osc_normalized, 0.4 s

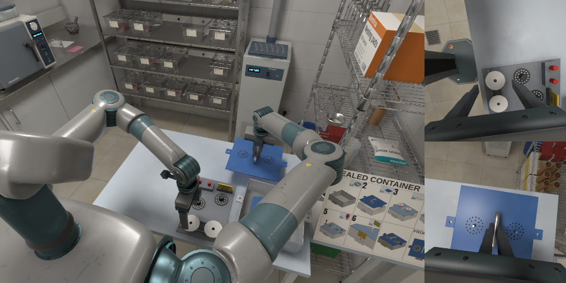R 777 -287 107, 20 0 -98, -2 -100 0, 11. L 402 -84 84, 0 0 -100, 100 1 0, 95. Base. Camera -52 -285 912, 71 19 -68, 27 -96 2

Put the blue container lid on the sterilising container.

[-0.195, -0.087, 0.161, 0.000, 0.000, 0.000, 1.00, 0.000, 0.000, 0.000, 0.000, 0.000, 0.000, -0.49, 0.000, 0.000, 0.000]
